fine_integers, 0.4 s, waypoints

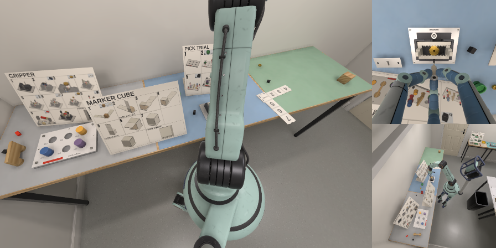R 126 -466 129, 0 0 -100, 97 25 0, 10, tips 0 -12 146, 12 6 147, -12 7 146. Base. Head -63 57. Camera 5 148 708, 25 -48 -84, -89 -46 0
12634,-46606,12853,-19163,-24844,-37,1043,0,-1247,14622,1161,646,14660,-1222,661,14641,0,0,0,-10978,10002

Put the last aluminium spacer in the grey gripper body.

12598,-46601,12375,-19176,-24862,-69,0,0,-683,14371,381,199,14274,-467,293,14266,-74,-16,1,-10961,9999
